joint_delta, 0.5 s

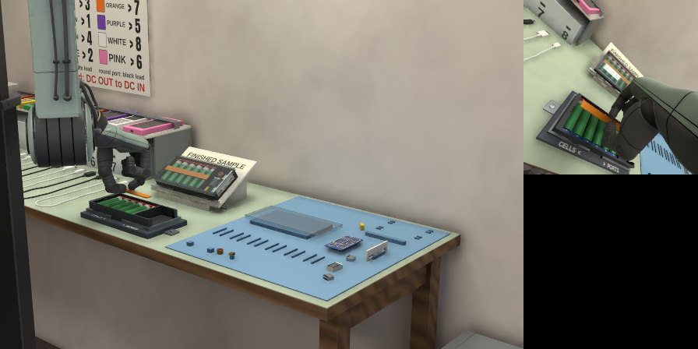R joints -117 -9 105 -38 -80 57, 15 391 58, 15 -2 -99, 51 86 6, 1, tips 23 42 129, 25 70 131, 8 54 76, -13 52 68. Torso joints 800. Camera 739 -1201 596, -25 93 -28, 96 26 0

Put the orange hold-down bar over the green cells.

R499502493507502502499t501509496i500492496m500499501r500500500
